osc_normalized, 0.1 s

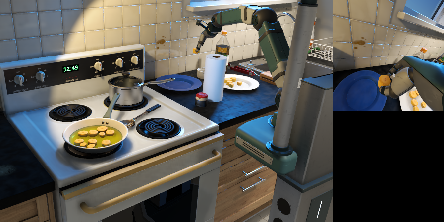R 783 -94 233, 26 32 -91, 78 -62 0, 17, tips 15 24 124, 15 69 126, 6 45 64. Base. Camera -722 1067 725, 76 -49 -42, -53 -85 4

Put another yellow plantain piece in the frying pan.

[-0.048, 0.144, 0.017, -0.002, -0.003, 0.050, 0.95, 0.000, 0.000, 0.000, 0.000, 0.000, 0.000, 0.000, 0.000, 0.000, 0.000, 0.000, 0.000]
